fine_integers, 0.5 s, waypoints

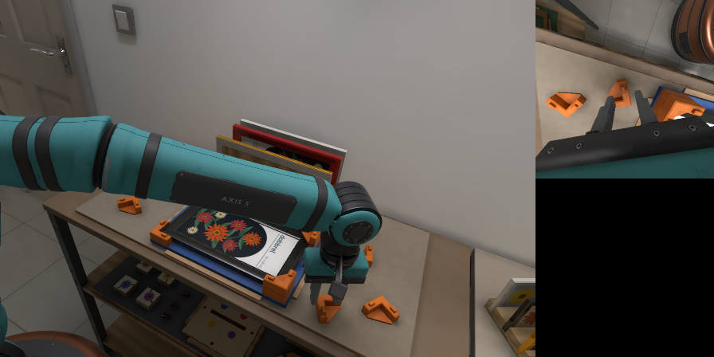R 437 -617 70, 0 0 -100, -46 89 0, 35. Camera -10 -648 645, 76 31 -57, 42 -90 8
43680,-61685,7003,-7518,30497,33,3514

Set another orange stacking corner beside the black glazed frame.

43701,-61734,3375,-7507,30500,38,3515
